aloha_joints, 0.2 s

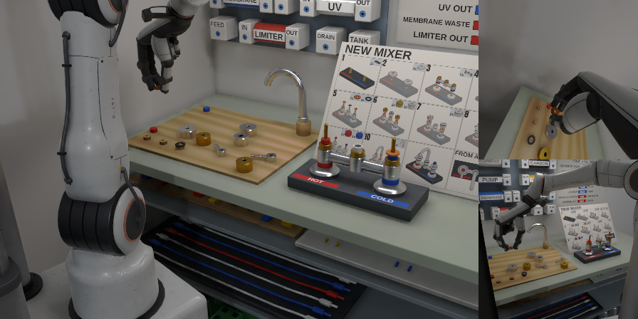R joints -31 4 98 18 72 -92, 444 387 174, 0 3 -100, 1 100 3, 17, tips 21 47 177, 34 85 178, 9 85 178, -14 61 79, -31 59 73. Torso joints 387. Base. Camera -274 -738 587, 59 68 -43, 74 -67 -4
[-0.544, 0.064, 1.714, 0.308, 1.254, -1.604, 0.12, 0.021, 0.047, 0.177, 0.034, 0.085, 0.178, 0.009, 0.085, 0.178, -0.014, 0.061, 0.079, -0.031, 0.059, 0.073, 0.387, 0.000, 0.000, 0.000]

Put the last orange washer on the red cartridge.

[-0.444, 0.030, 1.714, 0.270, 1.356, -1.693, 0.02, 0.022, 0.060, 0.173, 0.033, 0.079, 0.176, 0.009, 0.077, 0.175, -0.015, 0.062, 0.079, -0.030, 0.059, 0.073, 0.387, 0.000, 0.000, 0.000]
